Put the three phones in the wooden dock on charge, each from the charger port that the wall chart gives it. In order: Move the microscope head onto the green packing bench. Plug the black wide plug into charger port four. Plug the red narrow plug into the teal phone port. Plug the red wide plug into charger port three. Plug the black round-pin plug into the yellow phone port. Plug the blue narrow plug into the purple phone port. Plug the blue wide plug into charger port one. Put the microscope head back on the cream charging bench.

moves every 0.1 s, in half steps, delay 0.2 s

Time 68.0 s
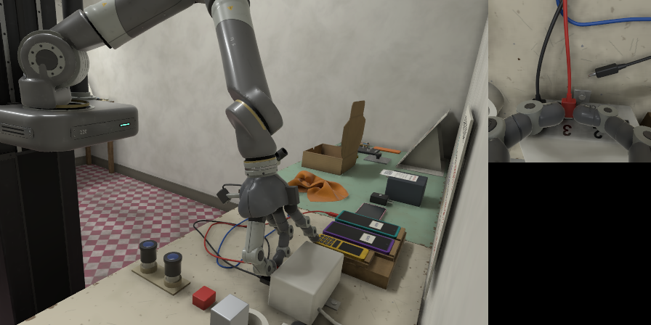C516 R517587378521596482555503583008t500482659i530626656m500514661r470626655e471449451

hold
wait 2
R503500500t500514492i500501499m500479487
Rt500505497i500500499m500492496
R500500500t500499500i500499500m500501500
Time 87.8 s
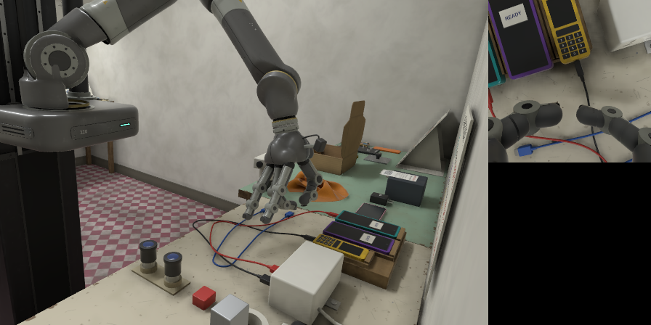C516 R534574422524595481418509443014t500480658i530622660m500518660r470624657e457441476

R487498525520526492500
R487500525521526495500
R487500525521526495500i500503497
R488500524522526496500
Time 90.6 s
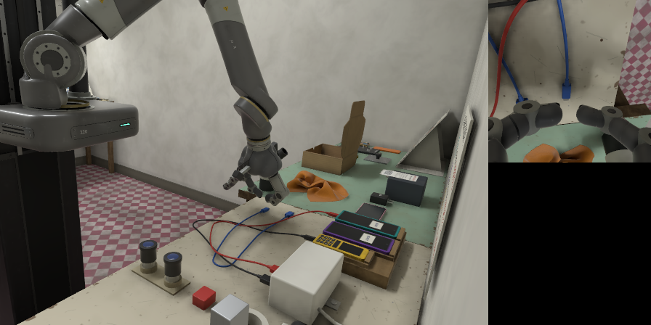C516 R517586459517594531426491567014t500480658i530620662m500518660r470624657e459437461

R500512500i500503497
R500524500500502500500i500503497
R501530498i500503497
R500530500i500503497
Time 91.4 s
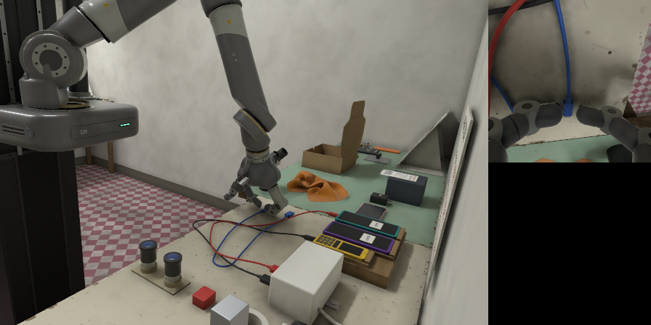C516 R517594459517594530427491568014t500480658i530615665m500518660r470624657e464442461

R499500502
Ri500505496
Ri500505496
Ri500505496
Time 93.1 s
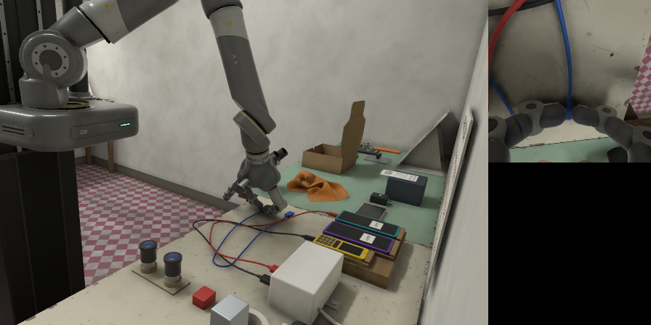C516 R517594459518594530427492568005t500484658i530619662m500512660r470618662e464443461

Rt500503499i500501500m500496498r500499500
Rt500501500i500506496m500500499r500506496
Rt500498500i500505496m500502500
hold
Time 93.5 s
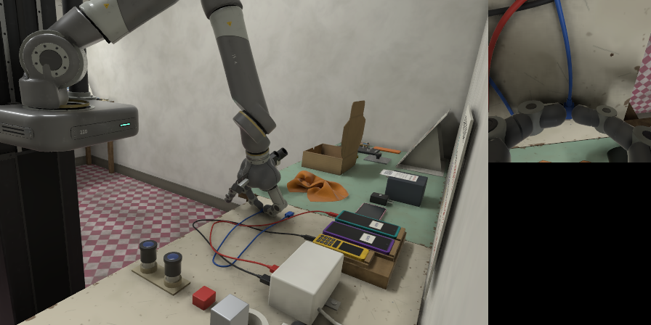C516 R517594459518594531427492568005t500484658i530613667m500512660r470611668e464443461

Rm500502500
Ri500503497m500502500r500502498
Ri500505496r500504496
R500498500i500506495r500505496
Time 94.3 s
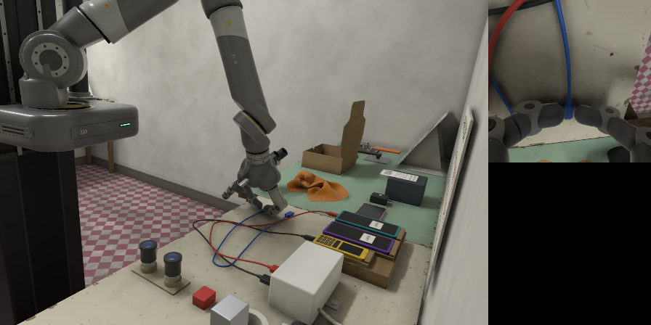C516 R517594459518594531427492568010t500482658i530623658m500515660r470618662e464442461

Rr500510491
Rt500505500m500495500r500505495
Ri500502498
Rm500495500
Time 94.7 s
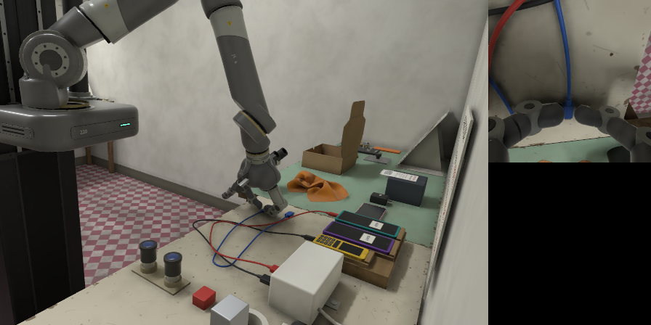C516 R517594459518594531427492568010t500482658i530623659m500515660r470622659e464442461

Rt500500499m500499499
Rt500505496i500500499m500489493r500503498
Rt500511492i500497503m500481487r500499501
Rt500516490i500494505m500475483r500495504
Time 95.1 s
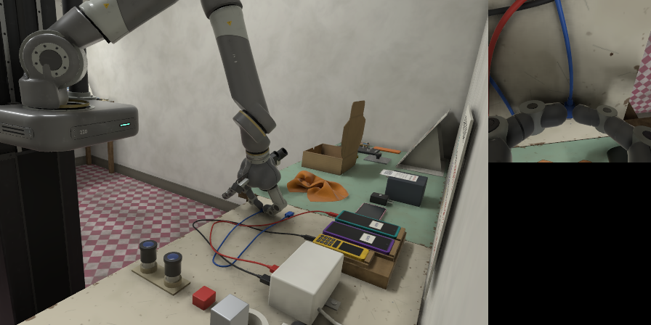C516 R517594459518594531427492568005t500485658i530622659m500513661r470620661e464442461

Ri500493505r500491507
Ri500492506m500474483r500491507
Ri500492505r500493505
Ri500492505r500494504
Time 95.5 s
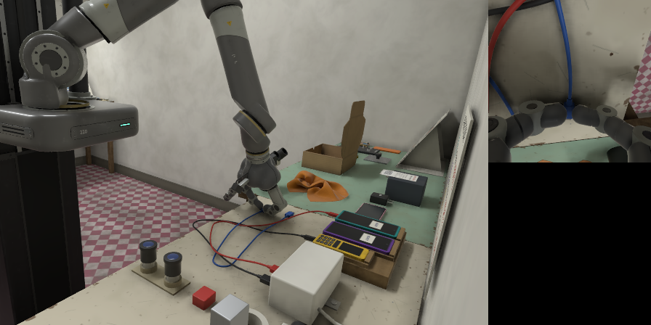C516 R517594459518594531427492568005t500485658i530616665m500513660r470616664e464442461

hold
Rt500517489i500493504r500497502
Ri500493504r500496502
hold
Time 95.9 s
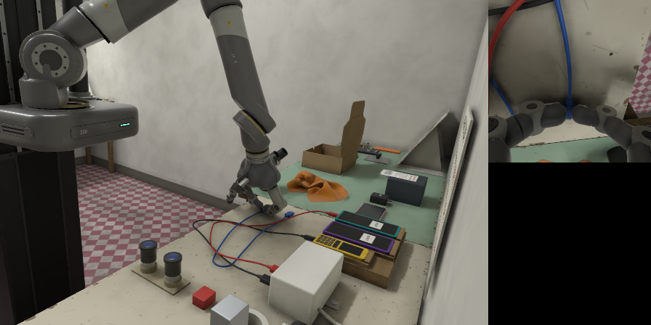C516 R517594459518594530427492568005t500484658i530606671m500512660r470608670e464442461

Ri500514491r500510493
Ri500515491r500514490
Ri500515490r500514490
Ri500511491r500511491
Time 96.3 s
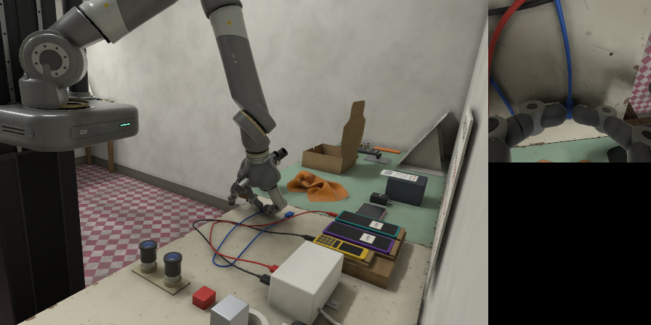C516 R517594459518594530427492568004t500485659i530603673m500512660r470606671e464442461

Rr500510492
Ri500509492
hold
hold
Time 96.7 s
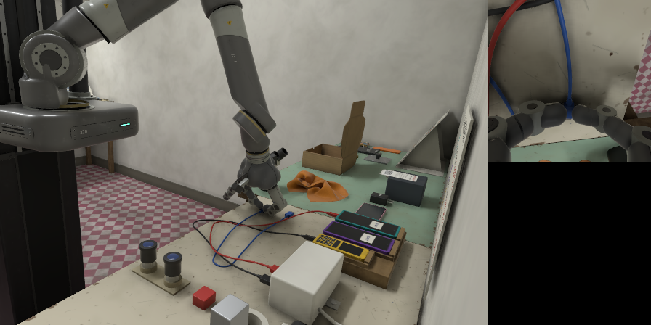C516 R517594459518594530427492568004t500485659i530620661m500512660r470623659e464442461

hold
hold
R500482500
R500462500500502500500
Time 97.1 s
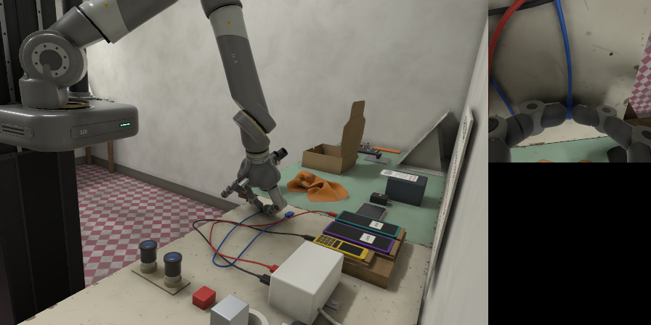C516 R517594459518594530427492568004t500485659i530626656m500512660r470624657e464442461

R501454498500514500500
R503456495498526499500
R506462492498532499500
R509468487498534499500
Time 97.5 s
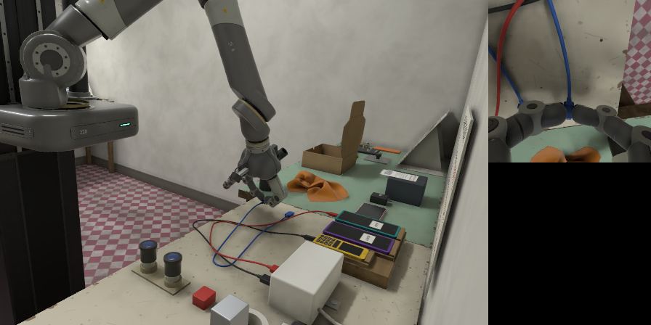C516 R518586458520594529432492573004t500484659i530626656m500512660r470624657e460437461

R513476482498534499500
R515484482497534498500e482490514
R515490482496534499500
R517492480497534500500
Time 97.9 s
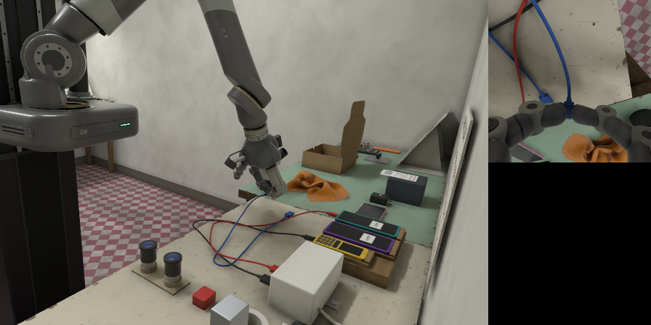C516 R520580455528594522454493588004t500484659i530626656m500512660r470624657e453431462

R518496478498534499500
R517500480497534498500
R515500482496534499500
R517498480496534499500
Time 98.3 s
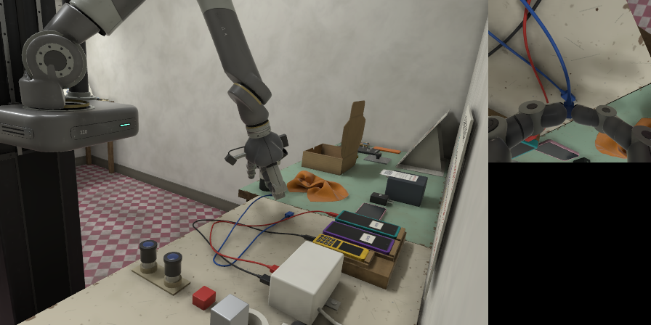C516 R524578450533594512479495598004t500484659i530626656m500512660r470624657e452431465

R518500481496534499500
R517500480496534499500
R517500480497534500500
R519500479497534500500
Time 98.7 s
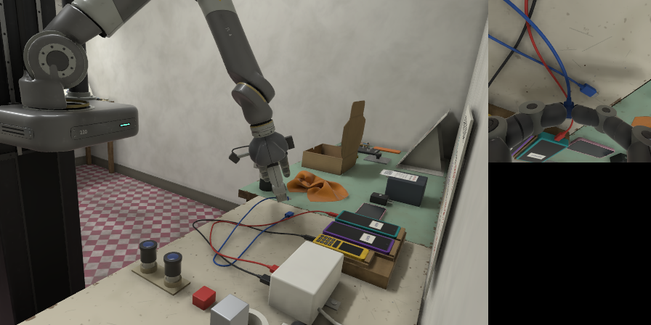C516 R528578446534594500505498600004t500484659i530626656m500512660r470624657e452433470

R519500479497534500500
R521500478497534500500
R523500475497534500500
R524502473497534500500
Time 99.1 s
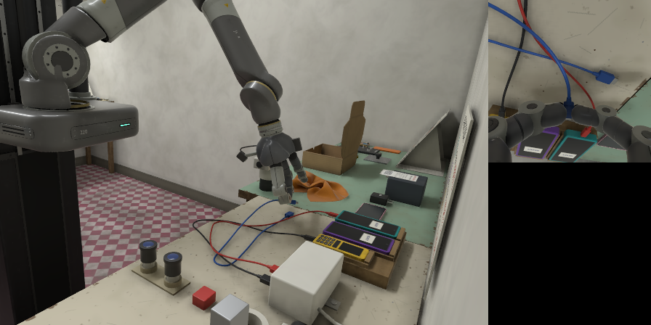C516 R532578441532594490532500595004t500484659i530626656m500512660r470624657e452439480

R525514471497528500500
R527526472497522500500
R526534477497512500500
R522534483
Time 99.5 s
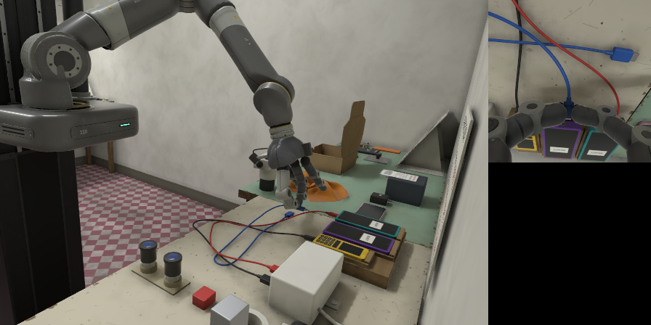C516 R537580434528594481553502585004t500484659i530626656m500512660r470624657e455449489

R519522487
R518506488
R510500493
hold
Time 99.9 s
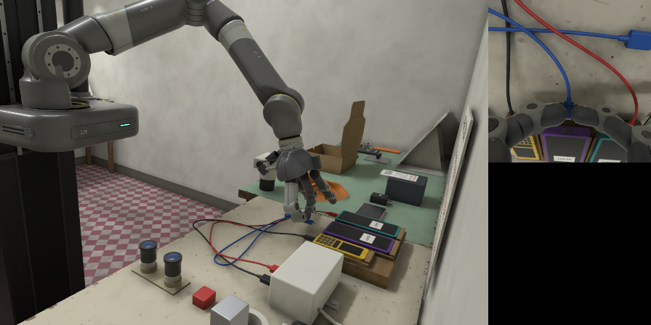C516 R542586430527594479555503583004t500484659i530626656m500512660r470624657e461457489

hold
R505500496501500498500
R511500491
R513500489
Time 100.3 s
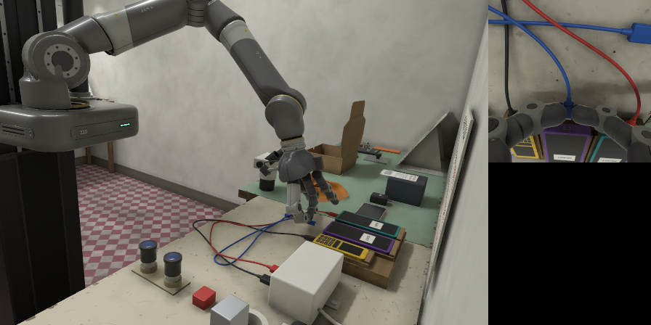C516 R543586430528594479555502583004t500484659i530626656m500512660r470624657e462458488

R514500490500498500500
R513500492
R510500493
R508500496
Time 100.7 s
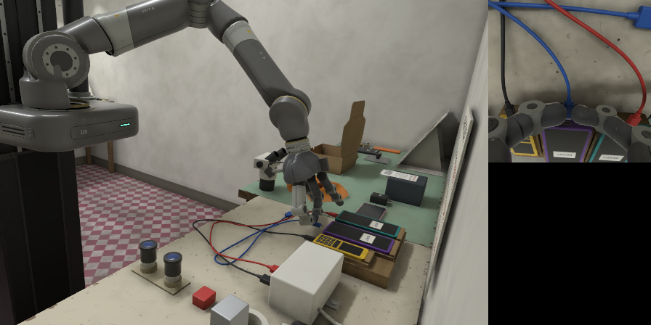C516 R546586427528594480555502584004t500484659i530626656m500512660r470624657e464459486

R506500495
R506500495
R506498495
R506498495
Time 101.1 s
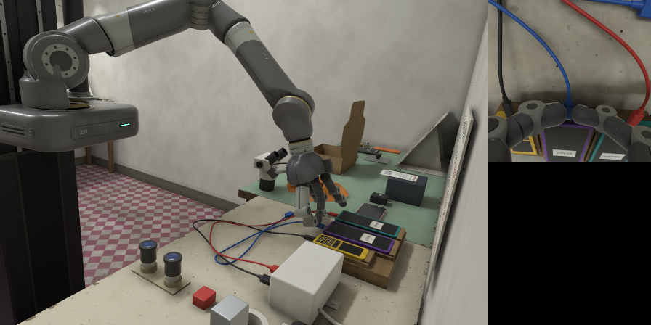C516 R548586426528594480555502584004t500484659i530626656m500512660r470624657e465460485

R509498494
R512498494
R513500492
R514498490
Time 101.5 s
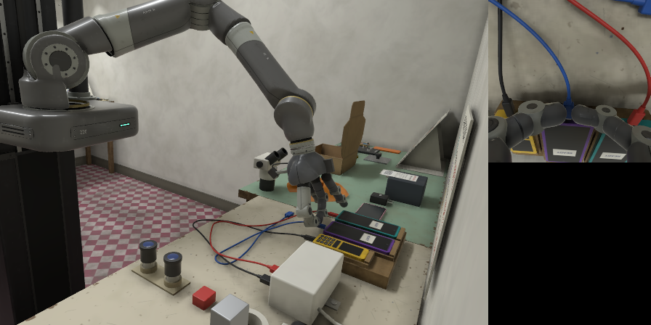C516 R548586426528594480554502584004t500484659i530626656m500512660r470624657e466460484

R516498492
hold
hold
R508498496t500509495m500486493
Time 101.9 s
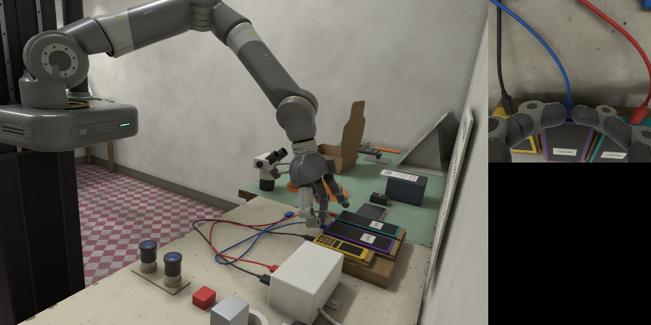C516 R549586425527594480554502584004t500484659i530626656m500512660r470624657e466461484

R504498498t500499500m500499500r500501500
R503500500t500498500m500501500r500501500
R500496500t500497500m500503500
R496480502500498500500t500496500m500505500
R495464507500492500500t500493500m500508500r500501499
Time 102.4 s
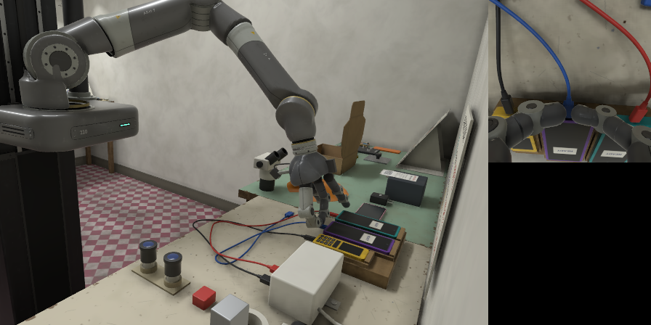C516 R549586425528594480555502584005t500484659i530626656m500512661r470625657e466461484

R492464514502474501500t500492499i500499501m500509500
R487472518503456502500
R485482521503448502500
R485490524503448502500
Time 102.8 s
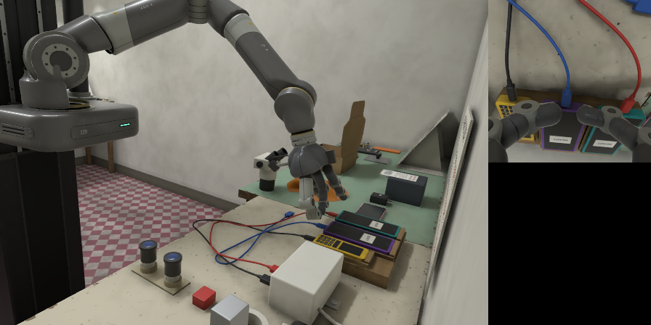C516 R548580427530594483546502589018t500478659i530626656m500519660r470621660e463454482

R485498524503448502500r500503497
R487500522503448502500
R488500521505448503500r500504497
R488498521505448503500
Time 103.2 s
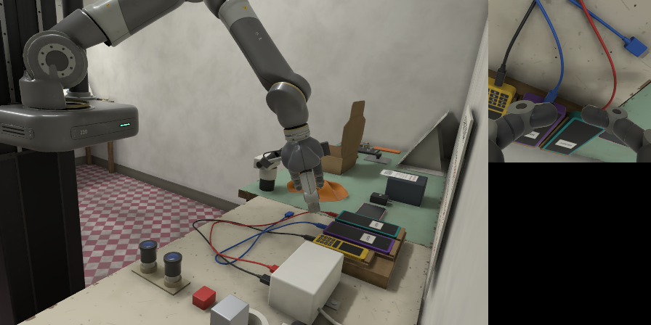C516 R545578433532595497507500600026t500474658i530625656m500523661r470622659e462444471

R488500521502446504500t500501500r500502498
R488500521502446504500
R489500522502448504500
R491500520501450506500
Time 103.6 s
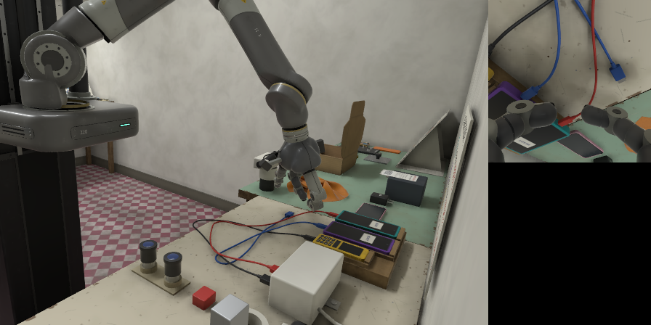C516 R543578438528595511467498594026t500474658i530625656m500523661r470625657e462441462

R488500521501448506500
R488500524502448504500
R489500522499448504500
R490500525499448504500
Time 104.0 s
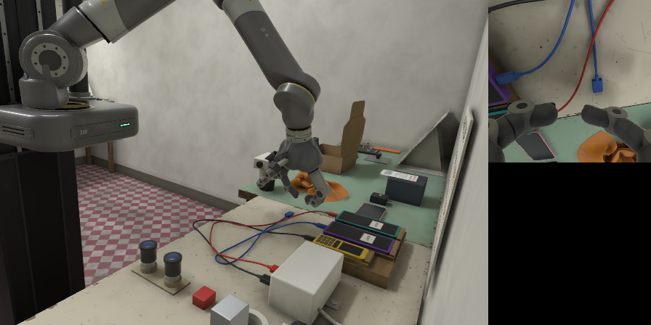C516 R540578443518596522432496573025t500475658i530625656m500523661r470624657e464442458

R488502528499448504500
R486506527498450503500
R487516525498454503500
R490526525500458503500
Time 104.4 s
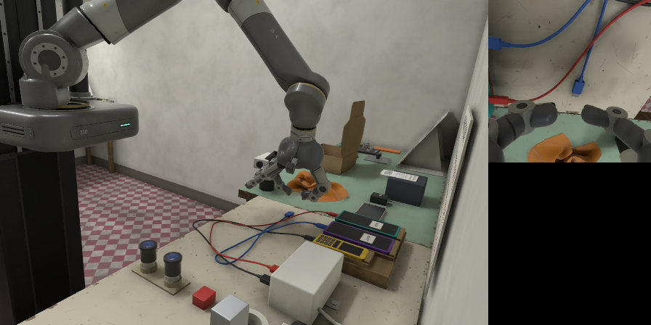C516 R537578449505596526408494540025t500475658i530625656m500523661r470624657e466444457

R494532515500476503500
R498528503
R497516500
R500504500
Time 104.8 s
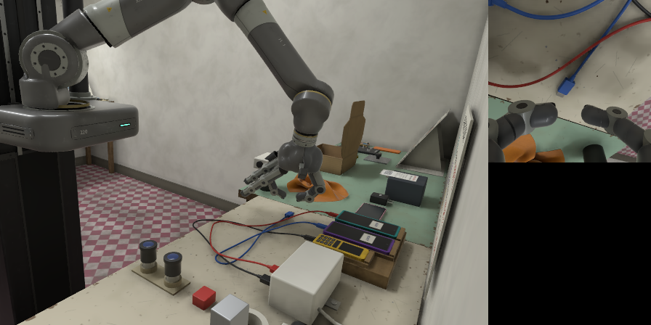C516 R535583454495597525401492511025t500475658i530625656m500523661r470624657e469449459

hold
hold
R500512500500500497500
R500526500
R500532500
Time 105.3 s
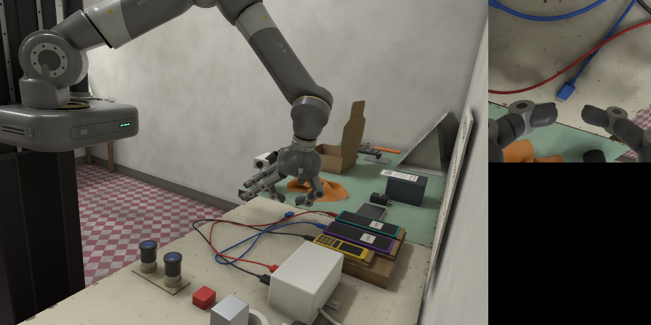C516 R535585454495597525401492512025t500475658i530625656m500523661r470624657e470450459

R500530500
R500524500
R500516500
R500508500
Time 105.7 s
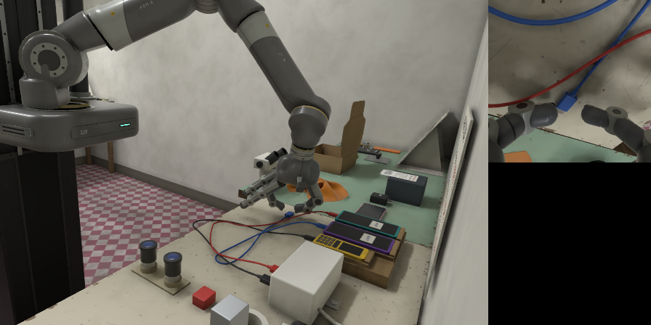C516 R535592454496597525401493511025t500475658i530625656m500523661r470624657e472453459

hold
hold
Rt500504500m500495500
Rt500505500
Rm500494500
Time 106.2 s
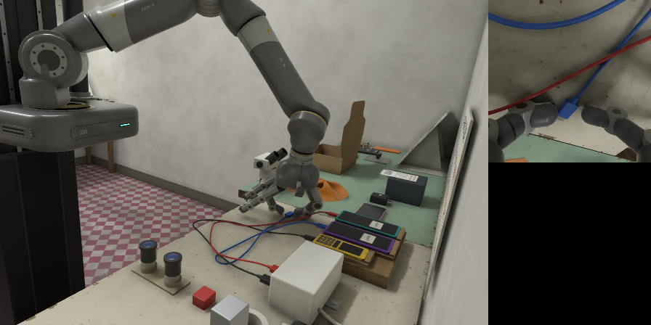C516 R535594454496597525401493512025t500475658i530625656m500523661r470624657e473455459

Rt500504500m500494499
Rt500503500m500494499
Rt500503500m500494500
Rt500504500m500495500
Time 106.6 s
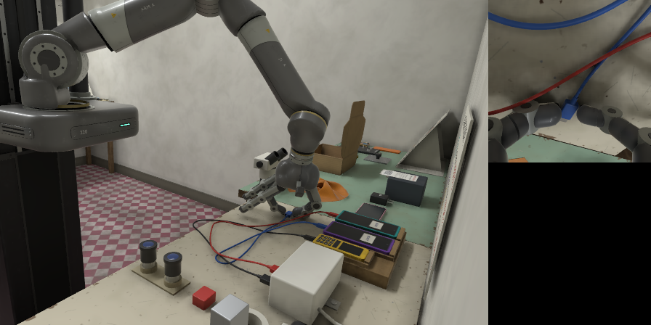C516 R535594454496597525401493512015t500479658i530625656m500517660r470624657e473455459

Rt500500499m500499499
Rt500507496i500496503m500489494r500497503
Rt500513492i500493506m500480487r500493506
Rt500517490i500493506m500474483r500493506
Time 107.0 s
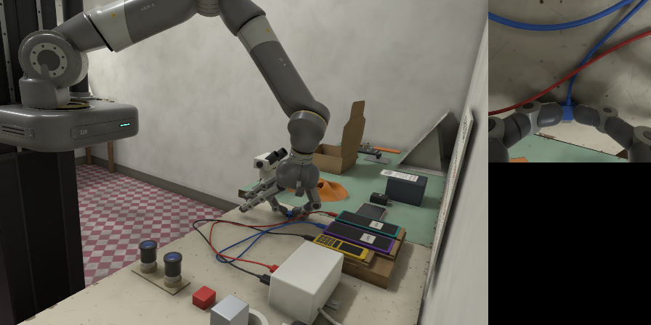C516 R535594454496597525401493512009t500481659i530625656m500514661r470624657e473455459

Ri500492506r500492506
Ri500492506r500492506
Rt500518489i500492506m500473482r500492506
Ri500492505r500492505
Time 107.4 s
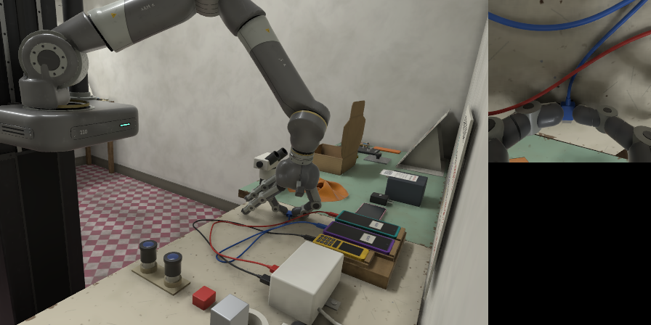C516 R535594454497597525401493512009t500481659i530617663m500513660r470617663e473455459

Ri500492505r500492505
Ri500492505r500493504
Ri500492505r500492504
hold
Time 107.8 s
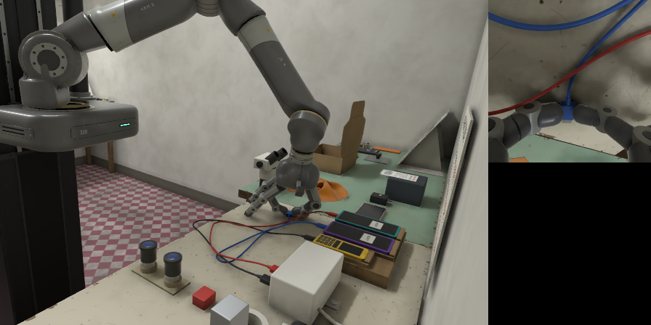C516 R535594454496597525401493512009t500481659i530609669m500513661r470607670e473455459

Ri500492505r500494503
Rr500494503
Ri500507495r500509495
Ri500514490r500515491
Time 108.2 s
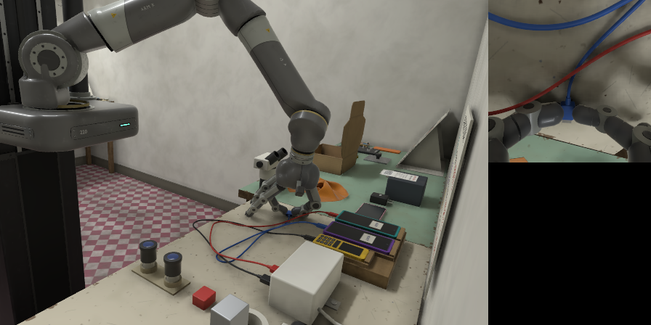C516 R535594454496597525401493511009t500481659i530607670m500513661r470599674e473455459

Ri500514490r500515491
Ri500514489r500514490
Ri500510491r500514489
Ri500506495
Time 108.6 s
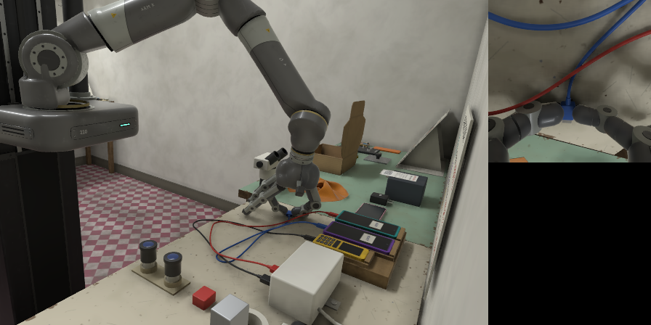C516 R535594454496597525401493511009t500481659i530618663m500513661r470610668e473455459

Ri500502498r500507494
Rr500504497
hold
hold
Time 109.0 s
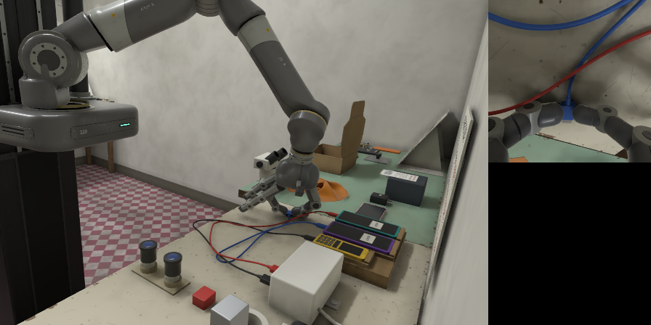C516 R535594454496597525401493512009t500481659i530626656m500513661r470623658e473455459

R509488511
R518472527
R524454542500508500500
R528444547500518500500
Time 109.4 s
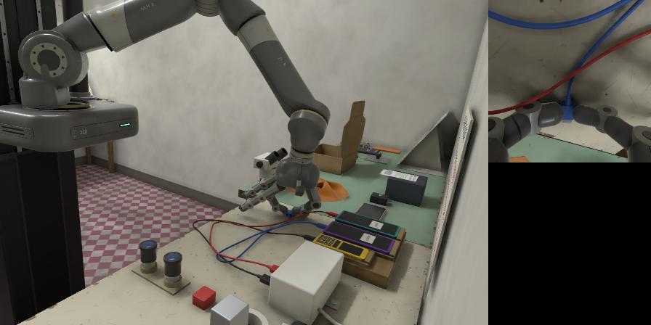C516 R535593455496597525401493512009t500481659i530626656m500513661r470626656e473454459

R528436540500532500500
R523436523498546499500
R505452486500552497500
R488470455501552498500
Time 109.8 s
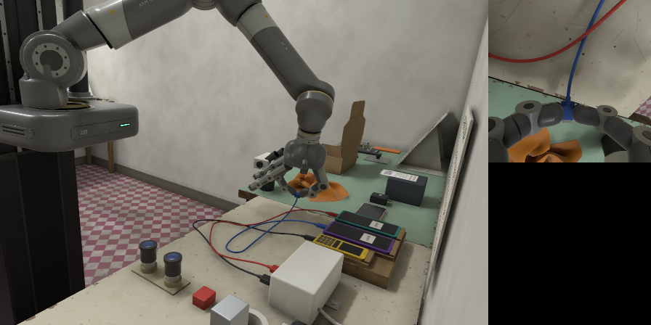C516 R542581464500597525404493526009t500481659i530626656m500513661r470626656e468449464

R481484437501552498500
R482490438498552499500
R480490445498552499500
R480490445498552499500
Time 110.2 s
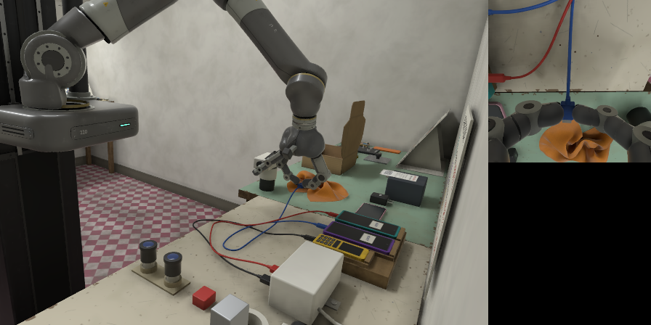C516 R541573456512597523422495562009t500481659i530626656m500513661r470626656e462441464

R482492443498552499500
R482492446497552500500
R482492446497552500500
R480496445497554500500
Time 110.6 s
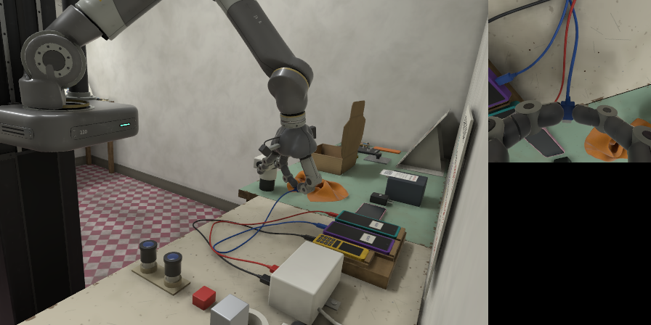C516 R536571444520597515453496588009t500481659i530626656m500513661r470626656e458436464

R478498445497554500500
R475500445497552500500
R472504446497552500500
R470508442496552499500
